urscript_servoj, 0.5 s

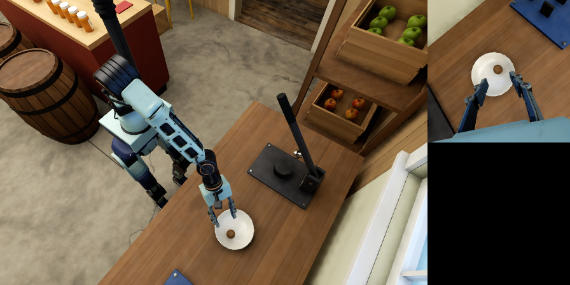R joints 23 31 21 112 -59 23 72, 593 -99 110, 41 -20 -89, -44 -90 0, 60. Torso joints 441. Camera 716 -279 1047, -33 39 -86, 80 60 -3
servoj([0.3975, 0.5450, 0.3710, 1.9544, -1.0339, 0.3990, 1.2538])
rq_move(144)
set_torso([0.441])

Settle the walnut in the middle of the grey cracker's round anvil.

servoj([0.3355, 0.7014, 0.2925, 1.8406, -1.1344, 0.3591, 1.3357])
rq_move(166)
